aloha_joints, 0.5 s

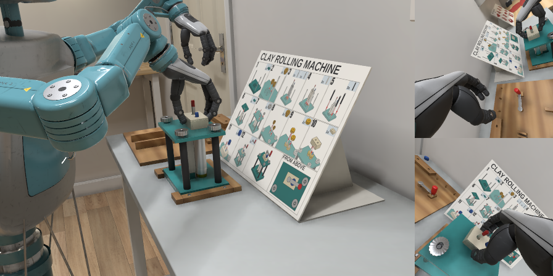R joints 96 19 -67 110 58 -91 55, 520 6 154, 0 0 -100, 88 47 0, 39, tips 15 19 124, 24 73 125, 6 73 125. L joints 125 84 -80 120 95 -80 19, 465 349 234, 1 2 -100, -94 34 0, 34, tips 15 -22 125, 24 -71 125, 7 -72 125. Torso joints 181. Base. Camera 730 -923 393, -19 94 -29, 98 17 -8
[2.179, 1.461, -1.391, 2.098, 1.657, -1.400, 0.326, 0.36, 0.015, -0.022, 0.125, 0.024, -0.071, 0.125, 0.007, -0.072, 0.125, 1.681, 0.337, -1.173, 1.915, 1.007, -1.588, 0.952, 0.41, 0.015, 0.019, 0.124, 0.024, 0.073, 0.125, 0.006, 0.073, 0.125, 0.181, 0.000, 0.000, 0.000]

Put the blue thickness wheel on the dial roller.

[2.019, 1.540, -1.454, 1.762, 1.763, -1.231, -0.320, 0.36, 0.015, -0.022, 0.125, 0.024, -0.071, 0.125, 0.007, -0.072, 0.125, 1.773, 0.322, -1.133, 1.878, 1.096, -1.631, 0.940, 0.49, 0.015, 0.015, 0.124, 0.024, 0.078, 0.125, 0.006, 0.078, 0.125, 0.179, 0.000, 0.000, 0.000]
